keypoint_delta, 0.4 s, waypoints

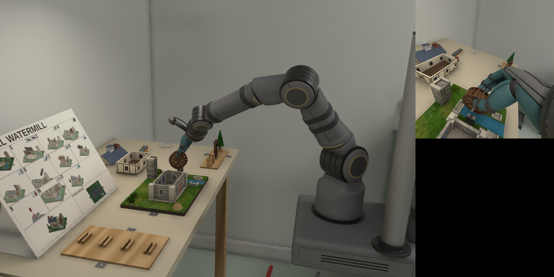R -90 453 1282, -50 86 13, 25 0 97, 18, tips 13 22 104, 20 53 105, 6 52 106. Base. Camera 566, 0 30 95, 100 -1 0

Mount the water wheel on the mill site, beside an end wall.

R499522499506502516498501487t501511497i499495499m500494498 B500500500
